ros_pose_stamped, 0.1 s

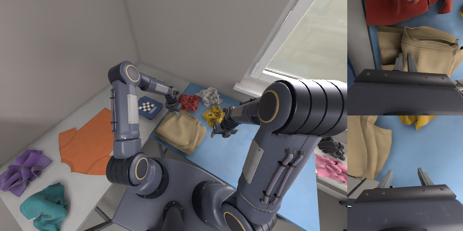R 396 -144 912, 0 0 -100, 30 -95 0, 69. L 514 161 830, -5 -24 -97, -21 -95 24, 12. Base. Camera 40 23 1556, 53 18 -83, 32 -95 0
right_pose: {position: {x: 0.3962, y: -0.1443, z: 0.9116}, orientation: {x: -0.988, y: -0.154, z: -0.001, w: 0.001}}
right_gripper: {position: 0.0691}
left_pose: {position: {x: 0.5144, y: 0.1611, z: 0.8299}, orientation: {x: 0.987, y: -0.106, z: -0.012, w: 0.121}}
left_gripper: {position: 0.0122}
base: {forward: 0.0000, left: 0.0000, turn_left: 0.000}

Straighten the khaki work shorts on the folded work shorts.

right_pose: {position: {x: 0.3963, y: -0.1446, z: 0.9116}, orientation: {x: -0.988, y: -0.154, z: -0.001, w: 0.001}}
left_pose: {position: {x: 0.5136, y: 0.1568, z: 0.8277}, orientation: {x: 0.987, y: -0.106, z: -0.011, w: 0.121}}
left_gripper: {position: 0.0069}
